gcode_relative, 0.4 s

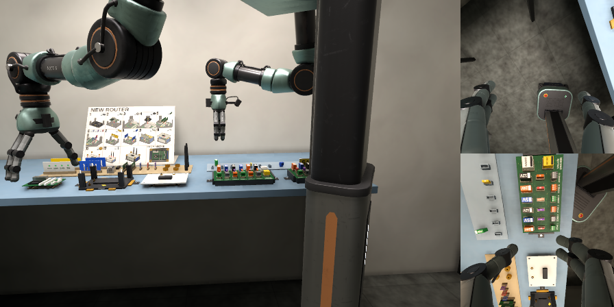R 361 -285 177, 1 0 -100, -55 83 -1, 60, tips 0 -40 145, 12 38 147, -12 38 147. L 545 238 155, 0 0 -100, 0 -100 0, 126, tips 0 75 145, 12 -74 147, -12 -74 147. Base. Camera -186 606 334, 48 -85 -21, -87 -49 -1

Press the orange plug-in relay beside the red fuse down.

M2
